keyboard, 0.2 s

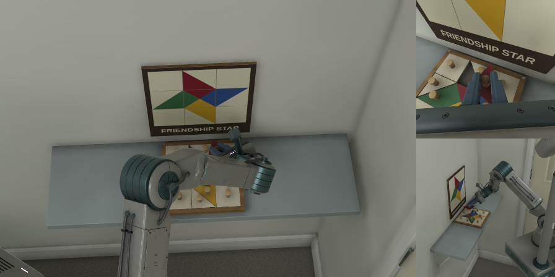R 28 1560 890, -41 62 67, 86 0 52, 14. Camera 1641, 0 86 51, 100 0 0

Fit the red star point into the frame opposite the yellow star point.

> a29 f4 w4 q10 x7
